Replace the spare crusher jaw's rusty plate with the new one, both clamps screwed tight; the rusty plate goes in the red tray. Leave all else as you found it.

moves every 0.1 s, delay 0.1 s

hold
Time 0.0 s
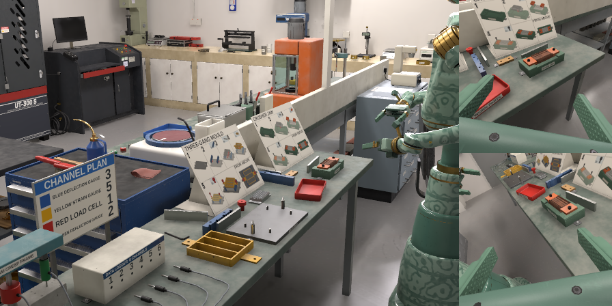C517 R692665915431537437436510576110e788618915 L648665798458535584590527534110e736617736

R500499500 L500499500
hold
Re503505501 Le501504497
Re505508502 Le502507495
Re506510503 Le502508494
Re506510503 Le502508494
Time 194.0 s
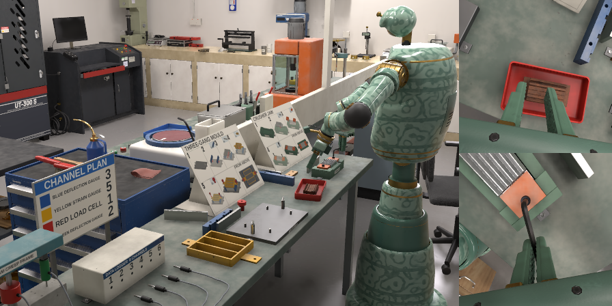C517 R638698902500600502445499583005e684627954 L581684802459591513530500595026e611612727

R500501500
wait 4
R500500500
R500500499
R501500499
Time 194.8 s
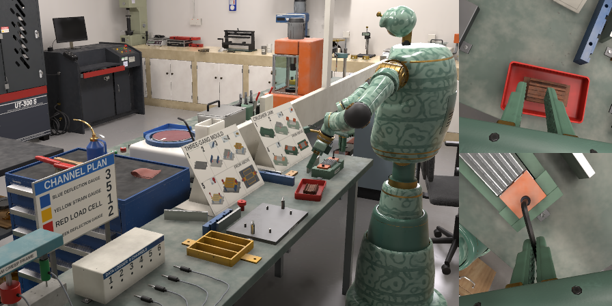C517 R638698901500600501445499583005e684627954 L581684802459591513530500595026e611612727

R501500500
hold
R500500501500500499500
R500501500
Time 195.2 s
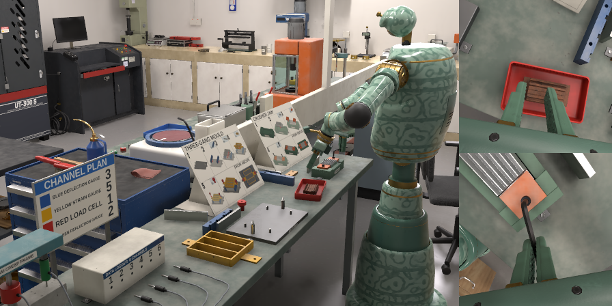C517 R638699901501600501445499583005e684627954 L581684802459591513530500595026e611612727

hold
hold
hold
R500500500500501500500
R501501499500503500500
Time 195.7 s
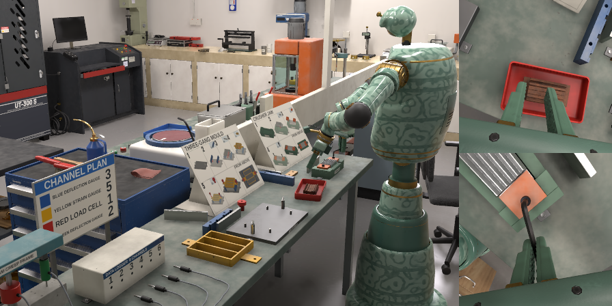C517 R638699901501600502445499584005e683627954 L581684802459591513530500595026e611612727

R502501497500508500500
R504500494500514500500
R504500492500518500500
R504500491500519500500
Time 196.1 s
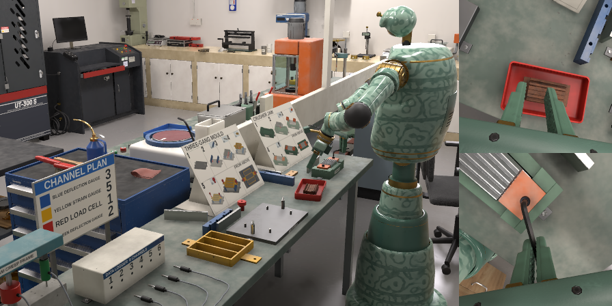C517 R639699899501600502462499592005e683628953 L581684802459591513530500595026e611612727

R503500491500519500500
R502500491499520499500
R502500490499520499500
R501500490500520500500
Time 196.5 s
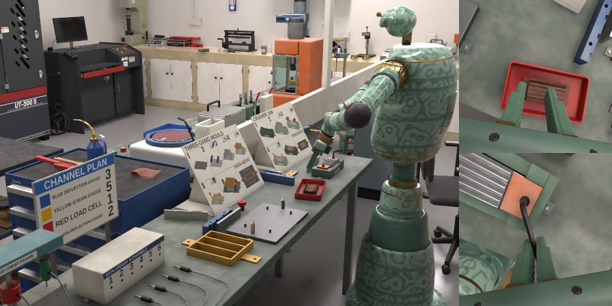C517 R640699896501600501489499599005e682630951 L581684802459591513530500595026e611612727

R500499489500520500500
R499499489499520500500
R498499489499521500500
R498499489499521500500
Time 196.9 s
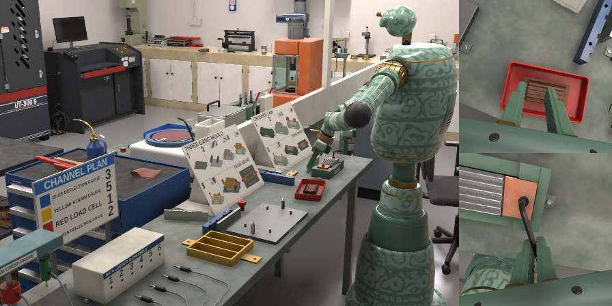C517 R640699892502600501517499598006e680631949 L581684802459591512530500595026e611612727

R497499488499520500500
R496499488499519500500
R496499489499516500500
R496499491499513500500
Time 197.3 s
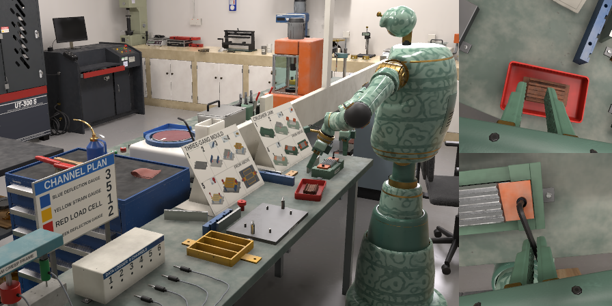C517 R639699889502600501544498590007e678632947 L581684802459591512530500595026e611612727

R495499491499512501500
R495499491499512501500
R495499492499511501500 L500500499
R495499492499509501500
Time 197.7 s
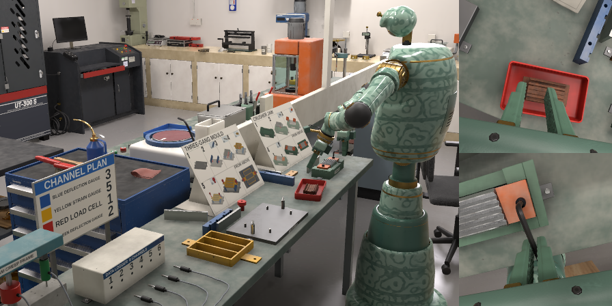C517 R638699888502600501555498583007e677633946 L581683802459590512530500595026e611612727

R495499493499506501500
hold
hold
R494499493499507501500
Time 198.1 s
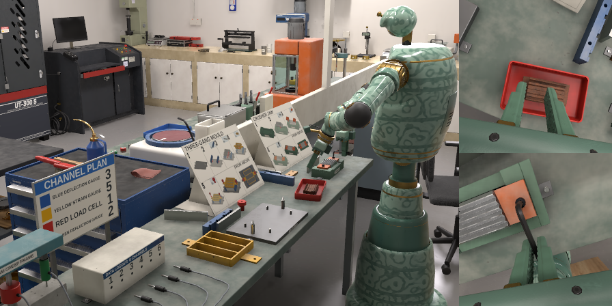C517 R638699887502600501559498581007e677633946 L581683802459590512530500595026e611612727

R492499490499514501500
R491499490499516501500e497506493
R491499490499516501500
R490499491499515501500
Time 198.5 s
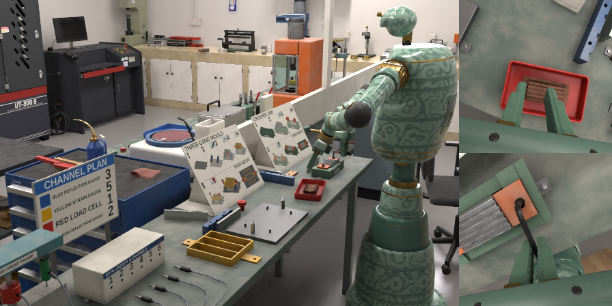C517 R637699885503600501574497567008e676634944 L581683802459590512530500595026e611612727

R490499491498515501500
R489499492498514501500
R489499492499511502500
R490499493499507502500
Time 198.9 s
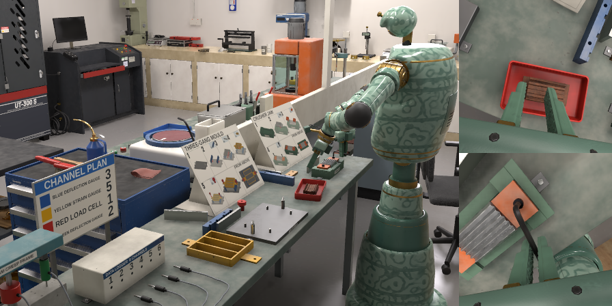C517 R635699884503600500585497553008e674635942 L581683802459590512530500595026e611612727

R492499495
hold
hold
R490499494499509502500
R486499492499516502500
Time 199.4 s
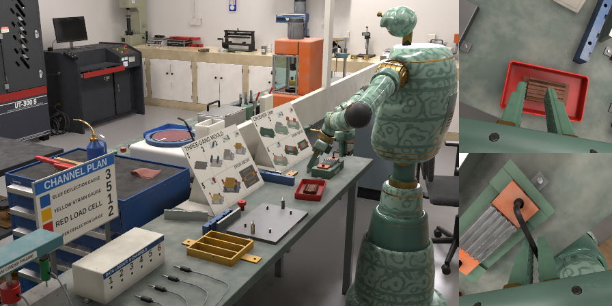C517 R635699883503600500586498551008e674635942 L581683802459590512530500595026e611612727

R484499492499519501500
R484499493500519502500
R483499494500518502500
R483499495499517502500
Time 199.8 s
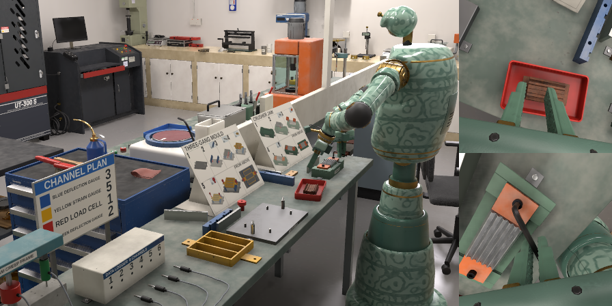C517 R632700882503600500596497527009e672635940 L582683802459590512530500595026e611612727

R484499496499514503500
R485499497500510503500
R485499497500508503500
R485499498500507503500
